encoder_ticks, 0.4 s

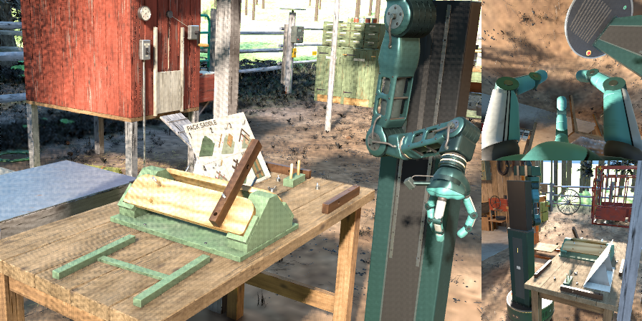R joints -70 -13 126 -34 -94 -119, 218 212 155, -4 5 -100, -100 -3 4, 55, tips 0 -36 153, 31 18 153, -31 18 152. Torso joints 800. Base. Camera 1539 657 641, -74 -62 -25, -65 76 4
1255,1901,3482,1662,984,691,55,0,-36,153,31,18,153,-31,18,152,800,0,0,2048

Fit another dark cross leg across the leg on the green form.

1251,1900,3483,1659,982,694,55,0,-36,153,31,18,152,-31,17,152,800,-99,2,2017
